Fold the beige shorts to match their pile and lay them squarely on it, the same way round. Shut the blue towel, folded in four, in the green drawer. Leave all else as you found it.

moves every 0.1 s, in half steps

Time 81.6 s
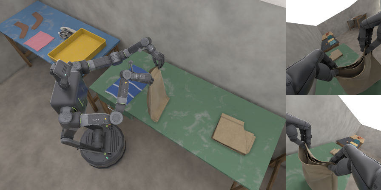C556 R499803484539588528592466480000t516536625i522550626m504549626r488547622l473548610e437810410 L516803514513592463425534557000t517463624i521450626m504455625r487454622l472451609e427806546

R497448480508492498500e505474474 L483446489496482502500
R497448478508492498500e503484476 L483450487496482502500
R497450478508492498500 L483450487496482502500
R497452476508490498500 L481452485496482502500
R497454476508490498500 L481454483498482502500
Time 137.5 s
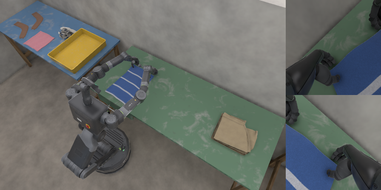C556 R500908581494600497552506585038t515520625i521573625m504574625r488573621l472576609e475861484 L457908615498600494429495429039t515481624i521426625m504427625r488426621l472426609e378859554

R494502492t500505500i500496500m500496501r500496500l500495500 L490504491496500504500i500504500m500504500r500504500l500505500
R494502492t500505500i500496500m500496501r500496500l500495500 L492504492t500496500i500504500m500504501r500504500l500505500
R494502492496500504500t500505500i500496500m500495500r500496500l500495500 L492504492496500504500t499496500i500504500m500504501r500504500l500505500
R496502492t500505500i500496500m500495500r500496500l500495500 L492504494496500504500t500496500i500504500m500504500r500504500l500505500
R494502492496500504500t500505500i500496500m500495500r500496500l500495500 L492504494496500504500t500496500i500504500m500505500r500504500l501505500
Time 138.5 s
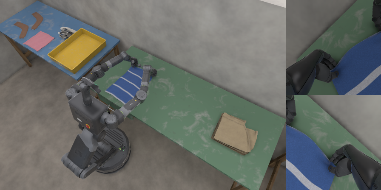C556 R498908578491599492553512584011t515534625i521560625m504561625r488561621l472559609e476860484 L454907613495599489430489430013t516467624i521437625m504441625r488438621l472442609e376859556

Rt500505500i500495500m500495500r500496500l500494500 Li500505500m500505500r500504500l500505500
Rt500505500i500494500m500495500r500496500l500494500 L494504496t499495500i500505500m500505500r500504500l500505500
Rt500505500i500494500m500495500r500496500l500494500 Lt499495500i500505500m500505500r500504500l500505500
Rt500507499i500493499m500495500r500496500 Lt499494500i500506500m500505500r500504500l500505500
Rt500508499i500492499m500495500r500495500 Lt500493500i500506500m500506500r500504500
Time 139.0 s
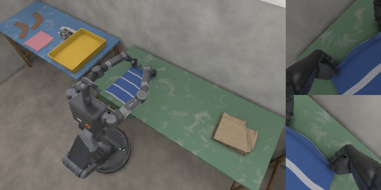C556 R498908577491599492553512584002t515537625i521555626m504555626r488555621l472550610e476860483 L454907612494599489430488430003t515463625i521442626m504446626r488445621l472450609e375859556

R498502498t500506499i500492498m500494499r500495500 Lt500494499i500507499m500507499r500504500
Rt500504499i499497499m500493499r500495500 Lt500497498i500509498r500504500
Rm500493499r500495500 Li500509498m501503498r500504500
Rt501521493i498488496m501495497r500497500 Lt501479493i499511496m501507496r500505500
Rt504536483i498480491m501492494 Lt503462484i498517492m501510494
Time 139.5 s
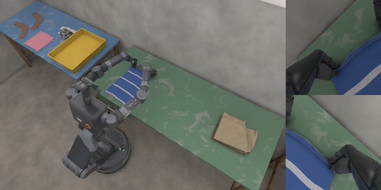C556 R498908578491599492553512584000t515537626i521553626m504551627r487547622l472549610e476860483 L454907612494599489430488430002t515465626i522448626m504449626r488451622l472451609e375859556

Rt506547473i497473487m501489492 Lt506451474i497523488m501514493
hold
Rt506543474 Lt506455474m502514492
Rt507528482i497479489m503493497
Rm503493496 Lt506455474
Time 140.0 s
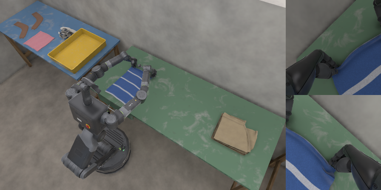C556 R497908577490599491553512584000t513555620i522548625m503548623r487547622l472549610e476860483 L454907612494599489430488430000t515461625i521446626m504449626r488453622l472451609e375859556

Rm502492496
Rm500491495
hold
hold
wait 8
R500494500504498498500t507525483i497479489
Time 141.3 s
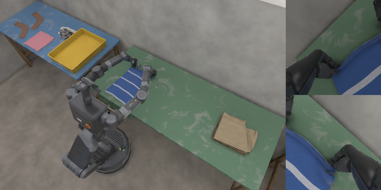C556 R498908577490599491553512584000t513556620i522548625m503548624r487547622l472549610e476860483 L454907612494599489430488430000t515461625i521446626m503449626r488453622l472451609e375859556

R502488500508498496500t505511493i498492496m501500498r499508501l498507501
R502484500510500495500t502482503i500514502m500519503r499521502l497518502
R502484502510500495500t502463505i500529501m500528503r499528501l500530500
R502484504508500494500i502528501m500524502r500520500
R502482502508500494500t502464507i500526502m500516501r502509498
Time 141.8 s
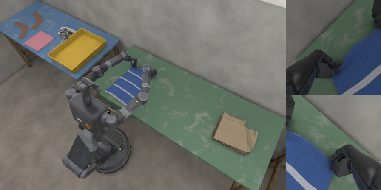C556 R498905578495600499552504585025t515531624i522570626m503571626r486573623l471576611e480860480 L454907612494599489430488430000t515461625i521446626m503449626r488453622l472451609e375859556

R500478500506500494500t500484501i499509499m501508499r501507499l502505499
R498474498504500496500l501502499
R496470496
R496470496
R498480496
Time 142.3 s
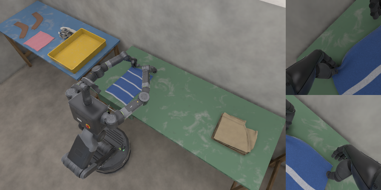C556 R498899578497600502553500585049t515515625i521579625m504579625r487579622l472581609e482858478 L454907612494599489430488430000t515461625i521446626m503449626r488453622l472451609e375859556

R498490498
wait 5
R498500500
hold
hold
hold
R500510504
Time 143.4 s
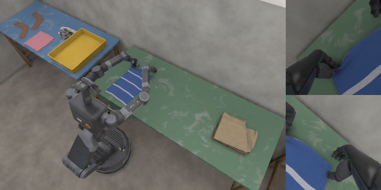C556 R498898578497600502553500585049t515515625i521579625m504579625r487579622l472582609e482858478 L454907612494599489430488430000t515461625i521446626m503449626r488453622l472451609e375859556

R500518508
R499524510
R502522508
R500524506500500502500
R500526502
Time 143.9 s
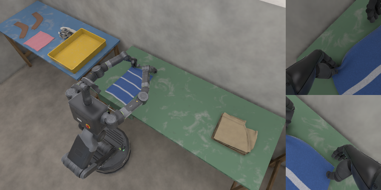C556 R498903580497600502553501585049t515515625i521579625m504579625r487579622l472582609e479860480 L454907612494599489430488430000t515461625i521446626m503449626r488453622l472451609e375859556

R500526500
R500524500
R500514500
R498506500
hold
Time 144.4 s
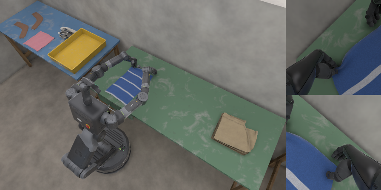C556 R499908580496600502553501585050t514514625i521579625m504579625r487579622l472582609e479862480 L454907612494599489430488430000t515461625i521446626m503449626r488453622l472451609e375859556

hold
R496504496t501507500i500495500m500495500r500495500l500494500
R496504494
R496504492i500495500m500495500r500495500l500494500
R496504492t501506500i500495500m500495500r500494500l500495500
R496504492i500495500m500495500r500494500l500494500
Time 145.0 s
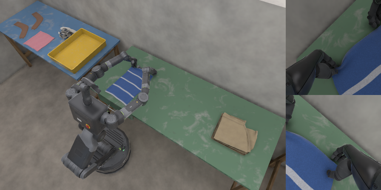C556 R498908579496600501553501585040t515519625i521574625m504574625r487574622l472575609e480863479 L454907612494599489430488430000t515461625i521446626m503449626r488453622l472451609e375859556

R496504492t500505500i500495500m500495500r500494500l500495500
R494504494t500505500i500495500m500495500r500494500l500495500
R494504494t500505500i500495500m500495500r500494500l500495500
R494504492t500505500i500495500m500495500r500494500l500495500
R496504492t501506500i500495500m500494500r500494500l500495500
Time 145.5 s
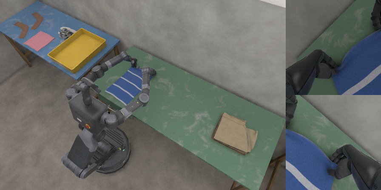C556 R497908578496600502553501585024t514526625i521565625m504565626r487564622l472566609e481863478 L454907612494599489430488430000t515461625i521446626m503449626r488453622l472451609e375859556

R496504492t501506500i500495500m500494500r500494500l500495500
R496504492t501505500i500495500m500494500r500494500l500495500
R494504492t500506500i500495500m500494500r500494500l500495500
R494504492t500506500i500495500m500494500r500494500l500495500
Rt500506500i500494500m500494500r500494499l500495500
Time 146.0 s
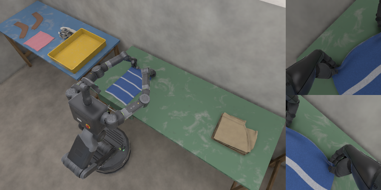C556 R496907576496600502553501585010t514533625i521559626m504557626r487555622l472559609e483864476 L454907612494599489430488430000t515461625i521446626m503449626r488453622l472451609e375859556

Rt501506500i500494500m500494500r500494499l501495500
Rt501507499i500494499m500493499r500494500l501495500
Rt501503499i500493499m500493499l500495500
Ri500493498m500493498l500495500
Ri500493498
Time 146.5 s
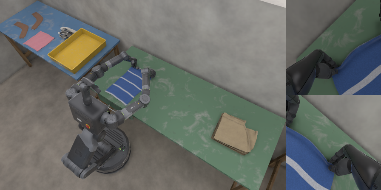C556 R496907576496600502553501585002t515534625i522552626m504551627r487547622l472551609e483864476 L454907612494599489430488430000t515461625i521446626m503449626r488453622l472451609e375859556

Rt502520493i499491496m501494496
Rt504535485i498483492m501490494
Rt506545476i497477488m502487492
hold
Rt508543476
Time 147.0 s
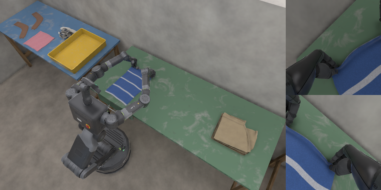C556 R496908576496600502552501585000t513538625i520553626m501550626r487547622l472549609e483864476 L454907612494599489430488430000t515461625i521446626m503449626r488453622l472451609e375859556

hold
hold
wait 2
R500494498500500498500 L496492498502500498500
R500482498502500496500 L496480496
R500470498504500496500e508482494 L494468496504500496500e471488519
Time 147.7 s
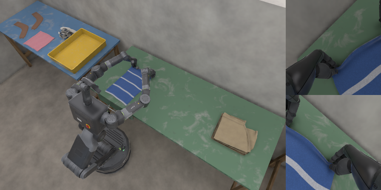C556 R496907576496600502552501585000t514538624i521553626m501550626r487547622l472549609e483863475 L454907612495599490430489430000t515461625i521446626m503449626r488453622l472451609e373859557

R496460496 L494460494504500494500
R492452492504500498500 L490452491506500494500
R491448489506500496500 L489450489506500492500
R491444485506500496500 L487444487506500492500
R487442483506500496500 L483442483508500492500
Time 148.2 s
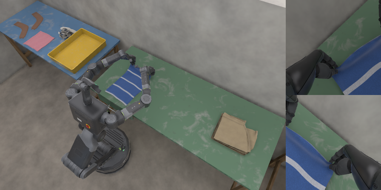C556 R495897575499600506553495585000t514539624i521554626m501550626r487547622l472549609e486859472 L452896611499600495429496429000t515461625i521446626m503449626r488453622l472451609e364856562

R483440479506500496500 L481440477508500492500
R479444475506500496500 L477444475509500490500
R477448471504500496500 L475446473507500490500
R476448469504500496500e515476477 L473448471506500492500
R476452469504500496500 L474452467506500492500
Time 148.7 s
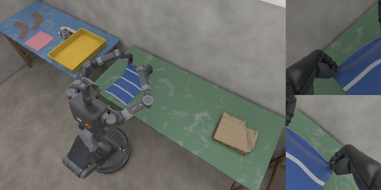C556 R490882569503599511552489584000t514539624i521554626m501550626r487547622l472549609e490854467 L447881605507600502429507429000t515461625i521446626m503449626r488453622l472451609e352853567

R476458467504500498500 L474456467508500492500
R476464469504500498500 L474464467506500492500
R476468469504500498500 L474466469506500494500e464488508
R479472471504500496500 L477472471504500496500e470488504
R481478475 L481478475504500496500e476492503
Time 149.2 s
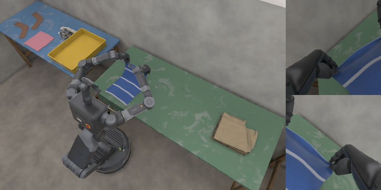C556 R485874562505599515552485584000t514539624i521554626m501550626r487547622l472549609e494851461 L442873598513599508430515430000t515461625i521446627m503449626r488453622l472451609e342851569

R487482481502500498500 L485484481
R489490485 L487492485502500498500
R494494492 L492494492
hold
hold
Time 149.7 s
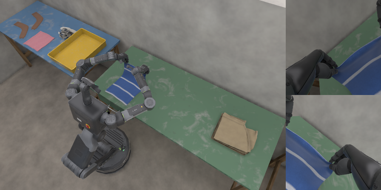C556 R482871559506598516552483584000t514539624i521554626m501550626r487547622l472549609e494850459 L439870594515598510431517430000t515461625i521446627m503449627r488453622l472451609e339851569

hold
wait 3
B499500500
B491501500
R498498498 B478502500
B463502500
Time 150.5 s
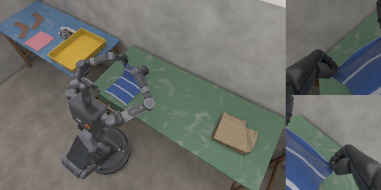C556 R480872557506599516552484584000t514539624i521554626m501550626r487547622l472549609e492850456 L437871592514599509430517430000t515461625i521446627m503449627r488453622l472451609e336851566

B451502500
B443503500
B441504499
B442504499
B447503500
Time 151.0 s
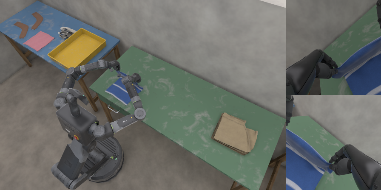C556 R462871533506598516552483584000t514539624i521554626m501550626r487547622l472549609e474850434 L418870568515598510430517430000t515461625i521446627m503449627r488453622l472451609e319851543

B456502500
B469502500
B484501500
hold
hold
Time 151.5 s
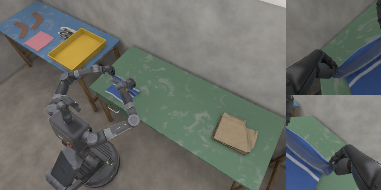C556 R452871522506598516552483584000t514539624i521554626m501550626r487547622l472549609e465850422 L409870557515598510430518430000t515461625i521446627m503449627r488453622l472451609e310851532

hold
hold
hold
hold
hold
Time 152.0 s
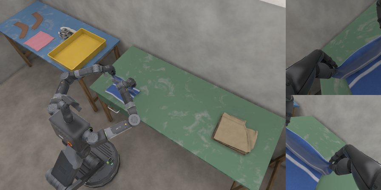C556 R453871522506598516552483584000t514539624i521554626m501550626r487547622l472549609e465850423 L410870558515598510430517430000t515461625i521446627m503449627r488453622l472451609e310851532

hold
hold
R492504492502500498500 L492504492502500498500
R487510483506500496500 L487510483504500494500
R481516475510500495500 L479518477508500492500
R477518473512500493500 L475520473511500491500
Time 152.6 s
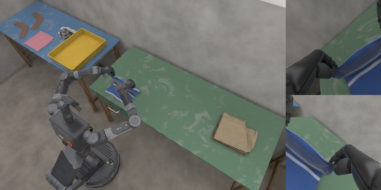C556 R451873520508598520552479583000t514539624i521554626m501550626r487547622l472549609e466852420 L408872555517598513431521431000t515461625i521446627m503449627r488453622l472451609e306853533

R475522471515500491500 L475522471511500489500m502515492
R474524469515500491500 L473526471511500489500
R474526469515500491500 L471528470513500489500
R474528469515500491500 L472528468513500489500
R476532469515500491500 L474530469511500487500
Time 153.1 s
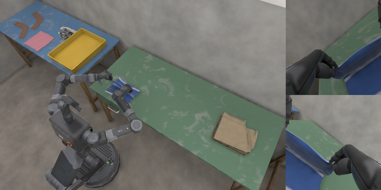C556 R445879513516594532550465579000t514539624i521554626m501550626r487547622l472549609e468858413 L402878549527594523434535434000t515460625i521446627m502449627r488453622l472451609e296860532

R477532471515500491500i498474487 L475532471511500487500
R479532473515500491500e503526478 L477534473513500489500
R477534473515500491500e503526478 L477534473513500489500
R479536473515500491500e501530480 L477536473513500487500
R479538473515500491500e499536482 L477536475513500487500e467530488
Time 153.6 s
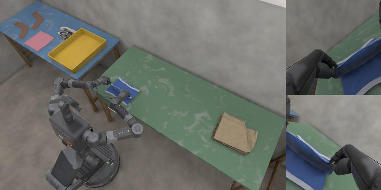C556 R440887507523587543546451574000t514539624i521554626m501550626r487547622l472549609e469865408 L397887542537587532438549438000t515460625i521445627m502449627r488453622l472451609e287868530

R479538475517500489500e497538482 L479538475513500487500e471532486
R479538475517500489500 L479538477515500487500e471534484
R481538477519500489500 L479540477515500485500
R483536479519500489500 L481538479515500485500
R485536479516500491500 L485534479515500485500
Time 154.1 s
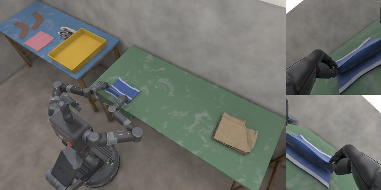C556 R436896502530578555541437566000t514539624i521554626m501550626r487547622l472549609e468875403 L392896537547578542445563445000t515460625i521445627m502449627r488453622l472451609e280877526

R487530481515500491500 L487530481513500487500
R489524485512500493500 L489526485511500491500
R491520489508500494500 L491520489506500494500
L494510494
R498504498
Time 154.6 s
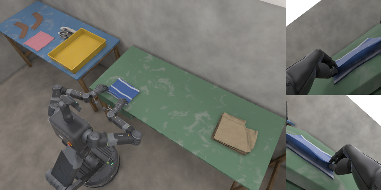C556 R434901499534571562537429560000t514540624i521554626m501550626r487547622l472549609e466882400 L390902534552571547450570450000t515460625i521445627m502448627r488453622l472451609e277883523

hold
hold
R506488506498500502500 L506488506498500502500
R511476515494500504500e507476512 L511474515496500504500
R517464523492500506500e509464516 L517464523494500508500
R519458525488500507500 L519460527489500511500
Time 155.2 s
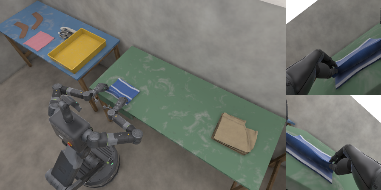C556 R436898502533574559539433563000t514540624i521554626m501550626r487547622l472549609e467878402 L392898537550574545448568448000t515460625i521445627m502449627r488453622l472451609e279880525

R523454529485500509500 L523454529487500511500
R522452531485500509500 L524452531487500513500e531452524
R526452533485500509500 L526452533487500513500e533450522
R526452535485500509500 L526452535487500511500e533452518
R528454536485500509500 L528454536489500511500
